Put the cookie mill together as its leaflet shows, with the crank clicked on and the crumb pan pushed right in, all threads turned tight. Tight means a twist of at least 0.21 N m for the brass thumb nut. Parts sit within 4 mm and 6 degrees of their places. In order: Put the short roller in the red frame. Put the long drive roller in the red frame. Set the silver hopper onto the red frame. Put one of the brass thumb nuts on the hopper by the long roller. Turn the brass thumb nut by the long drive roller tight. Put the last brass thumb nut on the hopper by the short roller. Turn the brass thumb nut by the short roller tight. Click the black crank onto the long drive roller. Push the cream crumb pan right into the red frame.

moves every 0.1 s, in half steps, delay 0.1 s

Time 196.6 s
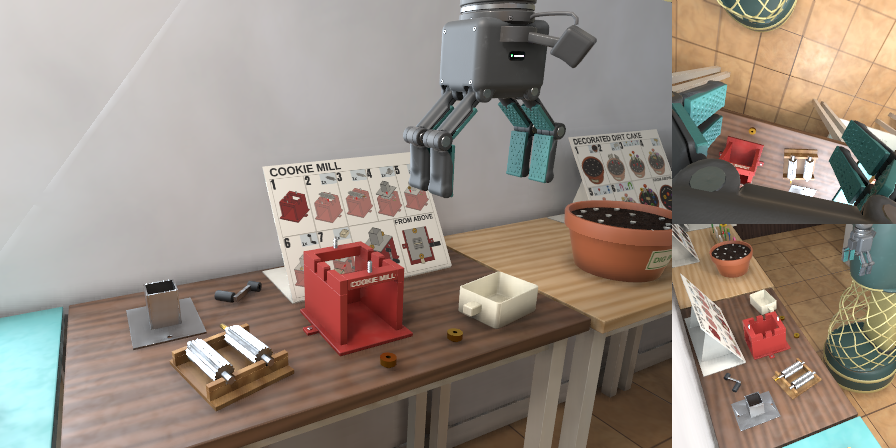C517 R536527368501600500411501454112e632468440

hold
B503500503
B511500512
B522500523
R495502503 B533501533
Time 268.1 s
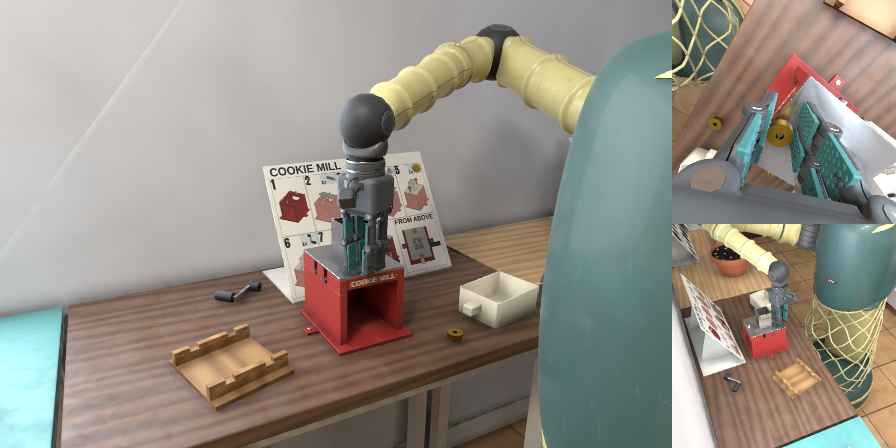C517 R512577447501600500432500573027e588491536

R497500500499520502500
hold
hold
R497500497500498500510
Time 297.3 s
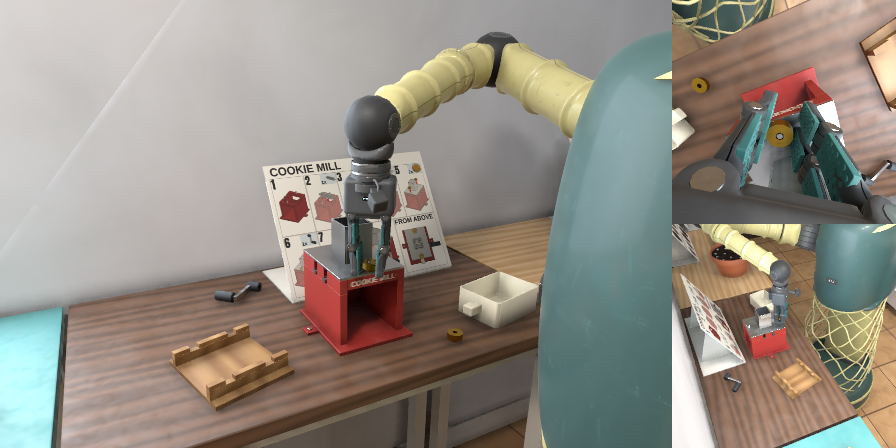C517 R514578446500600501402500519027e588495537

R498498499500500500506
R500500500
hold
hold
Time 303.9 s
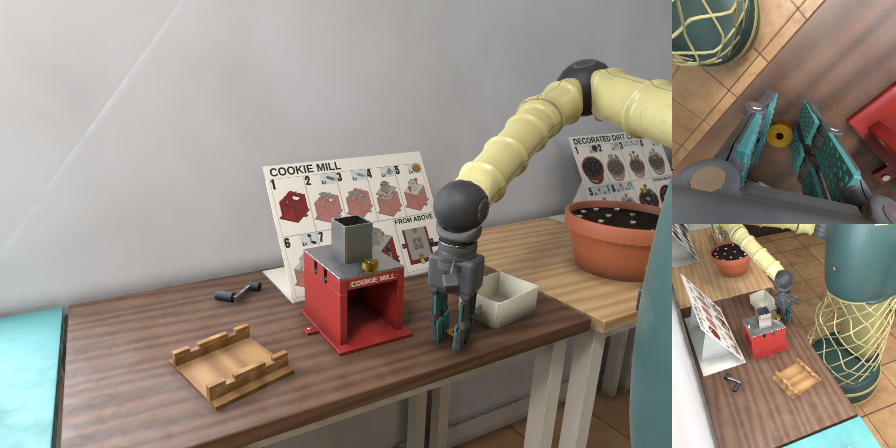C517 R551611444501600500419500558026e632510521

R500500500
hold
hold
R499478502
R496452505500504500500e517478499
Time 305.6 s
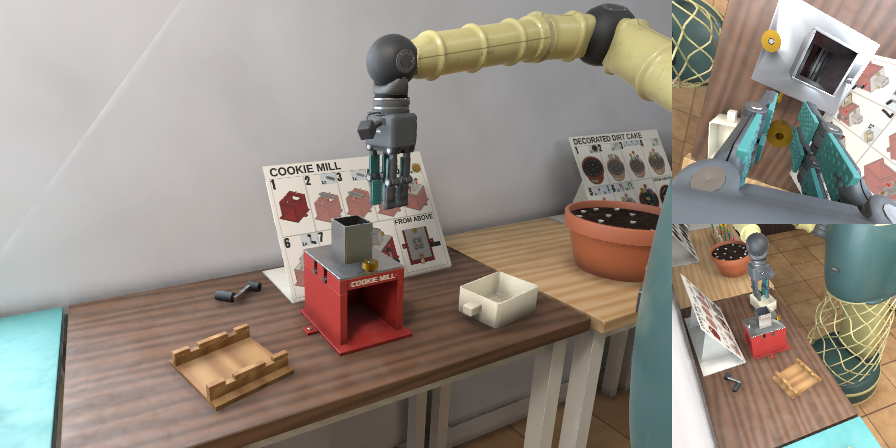C517 R519553471501600499447501585026e631484513

R399514555502518501500
R401538546502518501500
R425562522502518501500
R454576497503516503500e453536499
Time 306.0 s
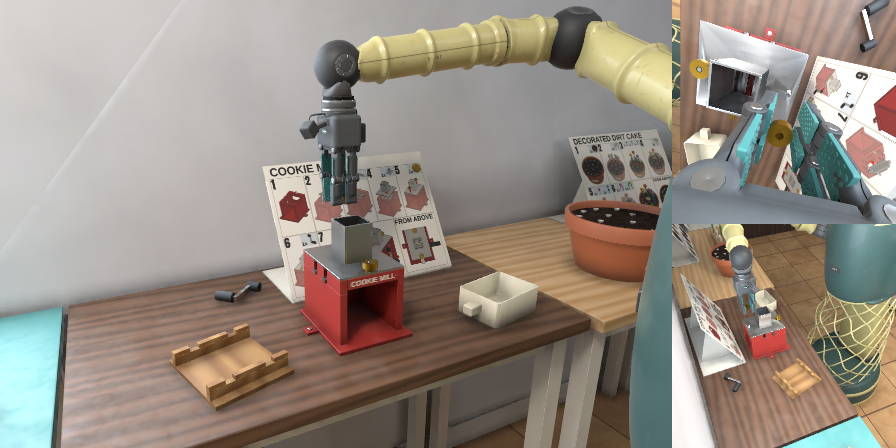C517 R500558480501600499458502591026e617486511

R481566489503510503500
R498546490
R502526494
hold
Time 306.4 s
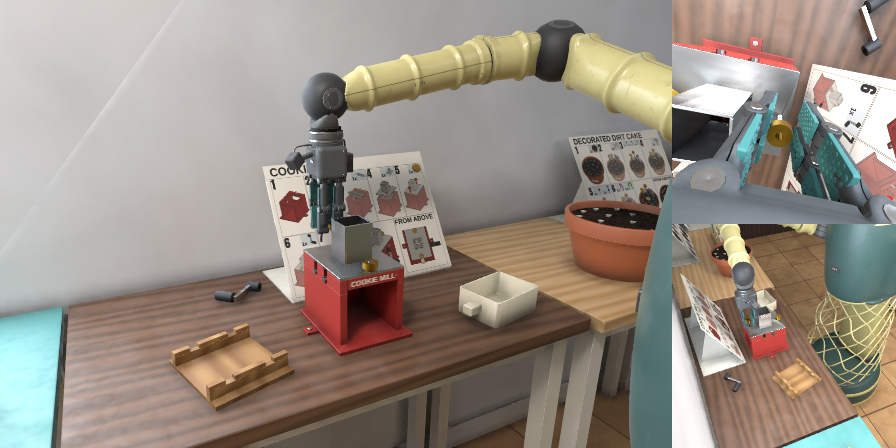C517 R496571478500600500463500593026e610492511

hold
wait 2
R501508498
R503514500500500497500
R502518501
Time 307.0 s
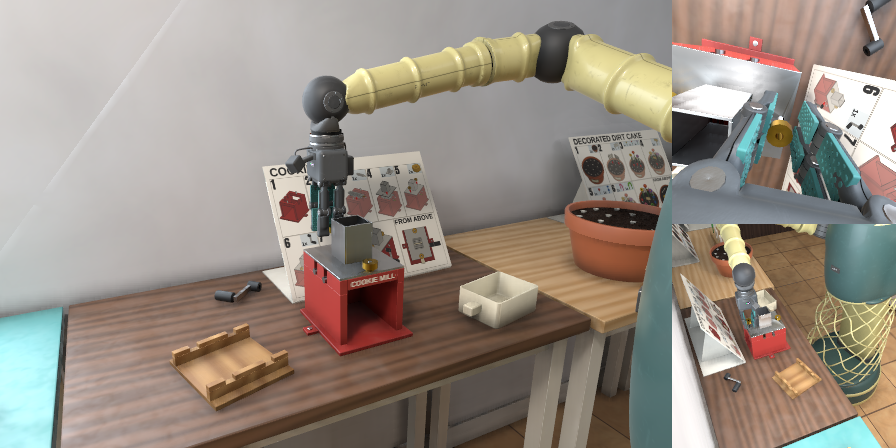C517 R496572478501600500463500593026e610493511

R500518500
R500516497
R500514500500506500500
R499510504500532500500
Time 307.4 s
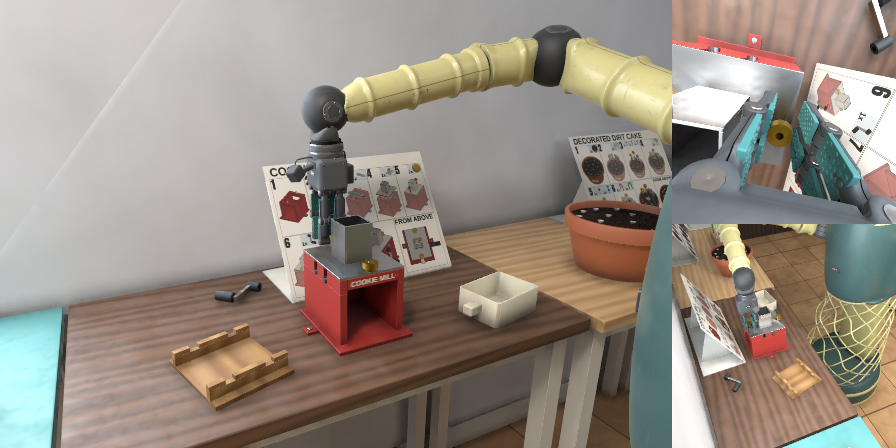C517 R496576478502600500463501593026e609494511

R499504507500560500500
R501504511500582500500
R502504513500596500500
R505504512501604498500
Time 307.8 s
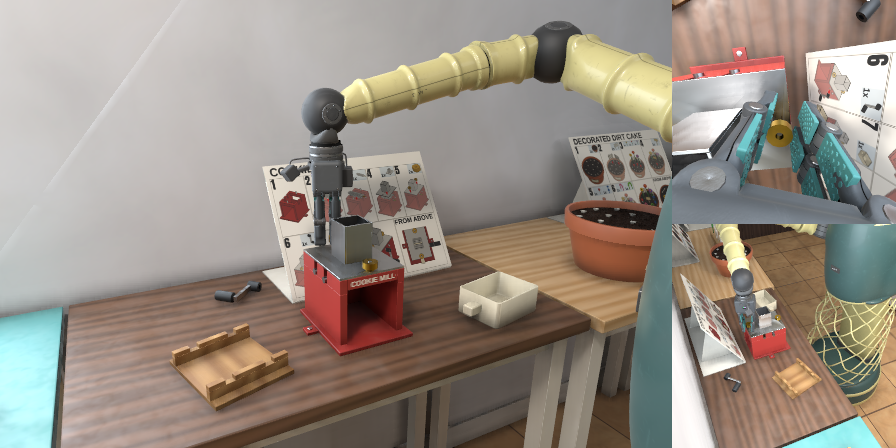C517 R496577480501600499504501600026e609492510

R508504512501606498500e505478494
R511504509501604498500
R513504509501604498500
R513504506501602498500
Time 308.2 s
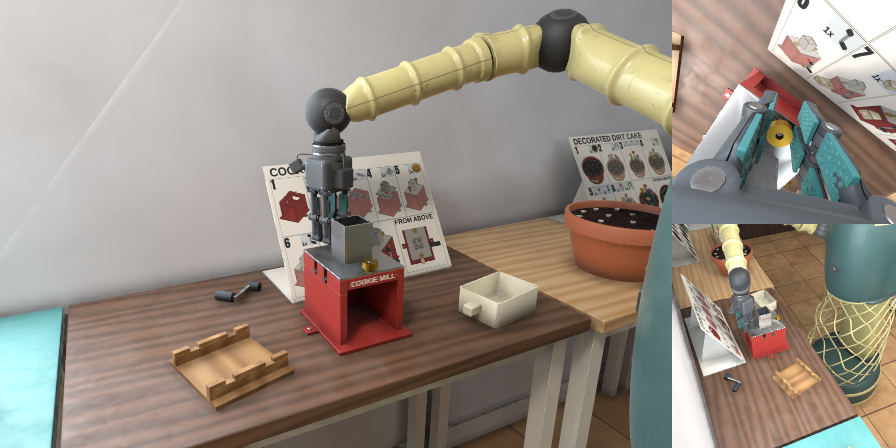C517 R498577483501600499580500560026e611484508

R516504503501604498500
R516504500501606498500
R515504498500602497500
R515502495500604497500
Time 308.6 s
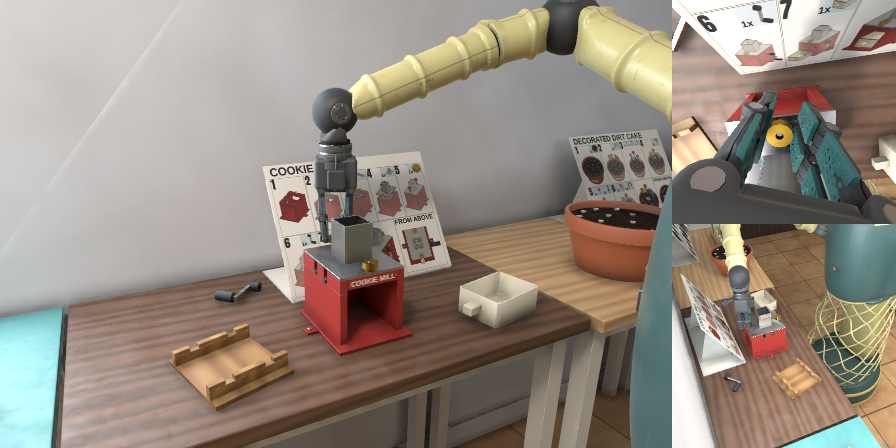C517 R500577484500600500600500494026e612478505

R514502491500604497500
R512502489500592497500e494464476
R508502491500570497500
R507502492500544497500
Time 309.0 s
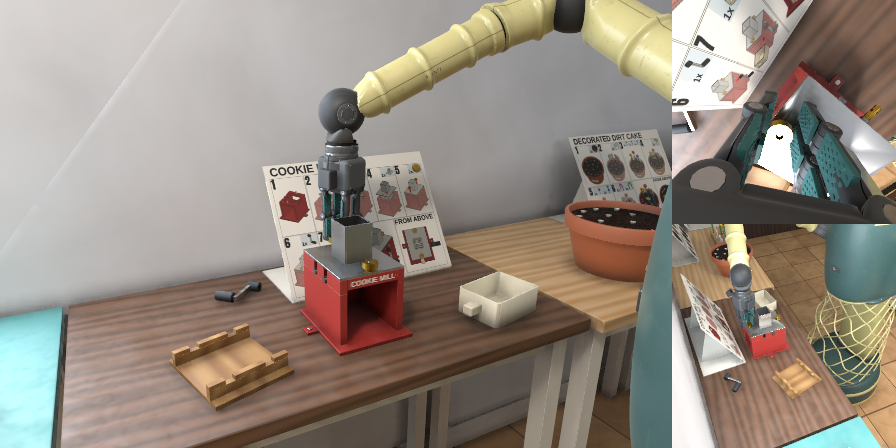C517 R503577482500600500568500427026e612469500

R504502495500520497500
hold
hold
R501502498498498499510
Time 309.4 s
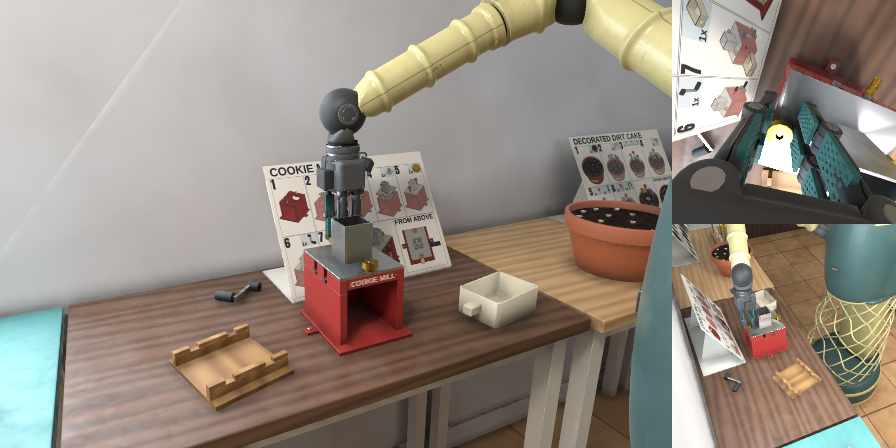C517 R503577482500600500551500414026e611466498

R501502498498498499505
R501502498
hold
R500500500500496500500
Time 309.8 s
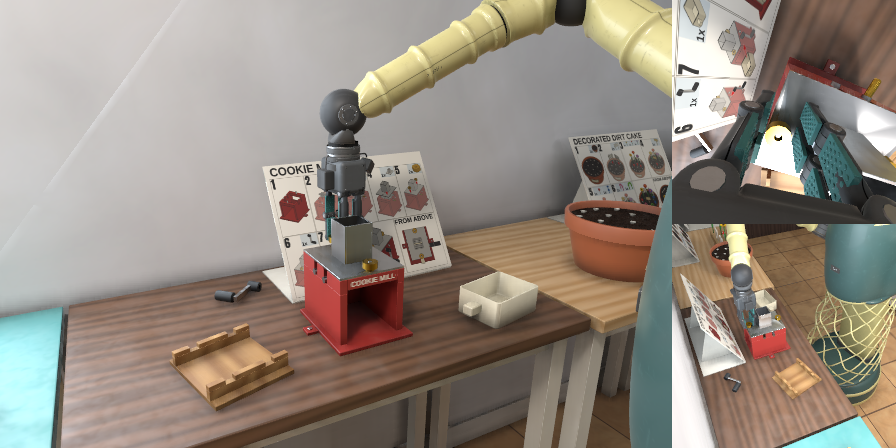C517 R504577482500600500552500414031e611466498

R497498503500472500500
R493498505500444500500
R491500508500420500500
R488500508500404500500
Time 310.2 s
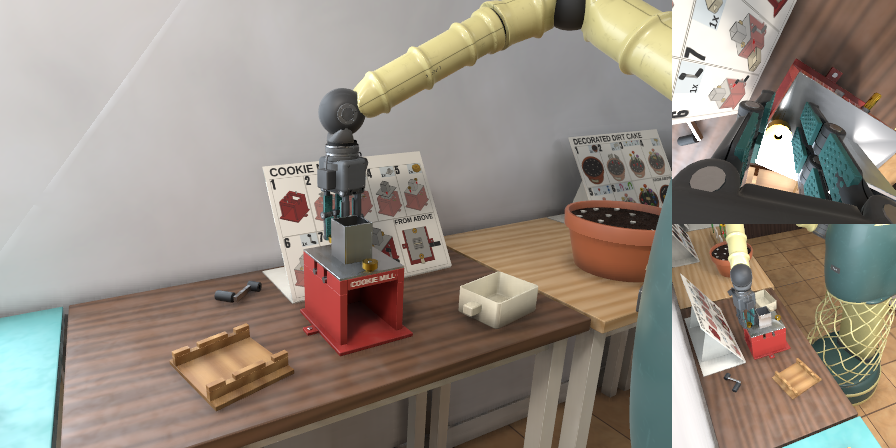C517 R503577482501600500569499428031e611469500

R488500505500398500500
R487500502500396500500
R486500501500396500500
R486500498500396500500
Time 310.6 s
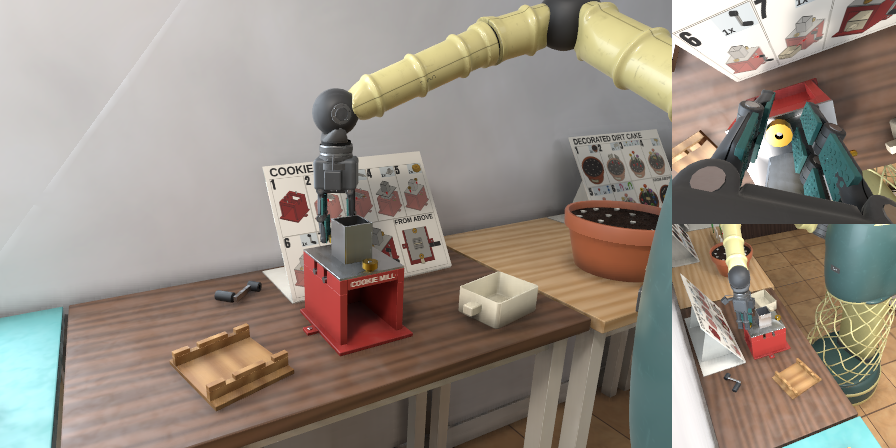C517 R500577484501600500600499506031e611480506

R487502494499398502500
R488500492499396502500e497538516
R491500489500396500500e498536514
R492500488502398501500
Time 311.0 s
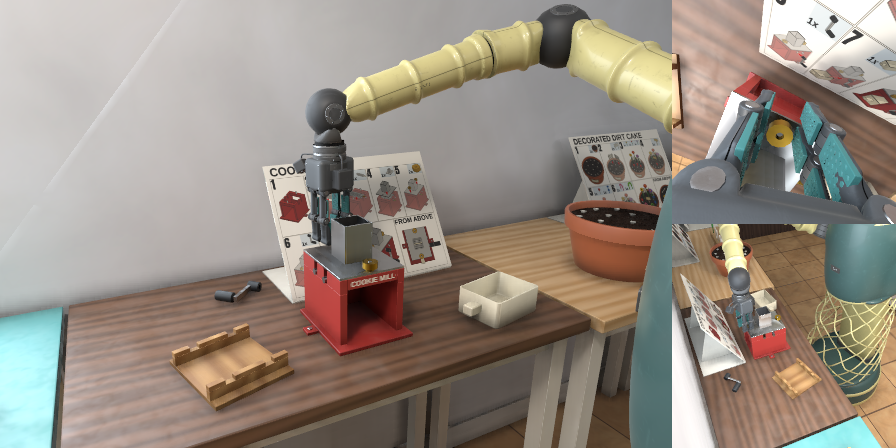C517 R497577482501600499572500569031e610486509

R493500486500396500500
R496500486500396500500
R499502486499406502500
R501500490499430502500
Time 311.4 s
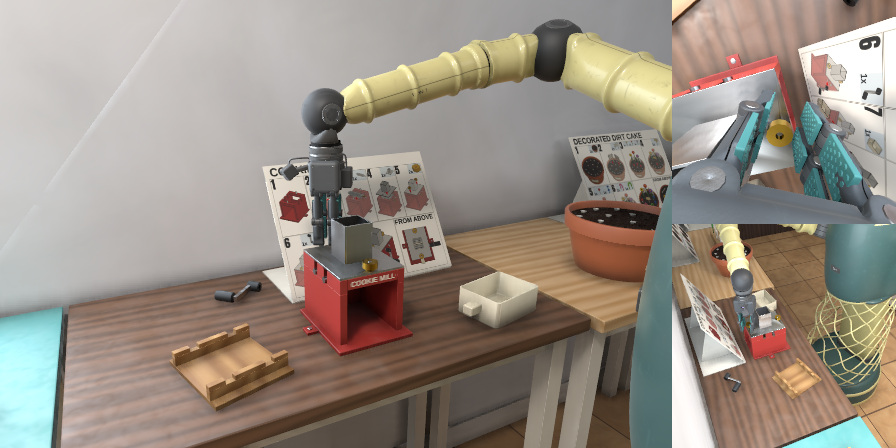C517 R496577480502600500501500600031e609492510

R501498493500454500491
R501500496500478500500
hold
hold
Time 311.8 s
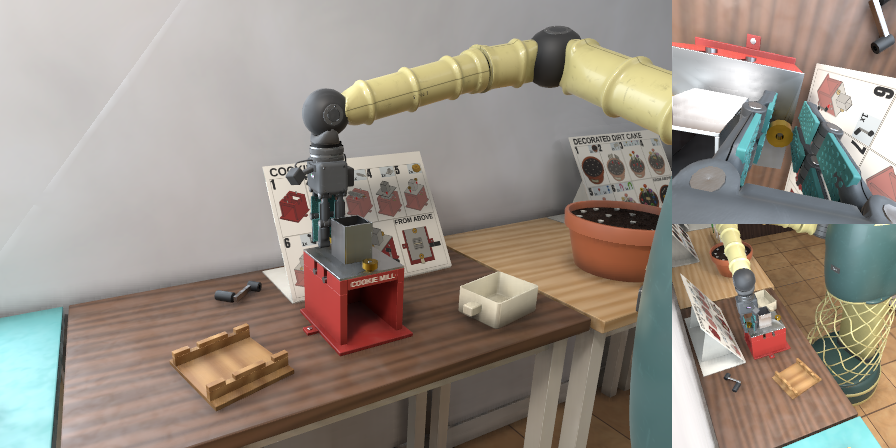C517 R496577478501600500464500593027e609495511

R500502500500512500494
R499502504500540500500
R499502507500568500500
R501502511500588500500e500486494
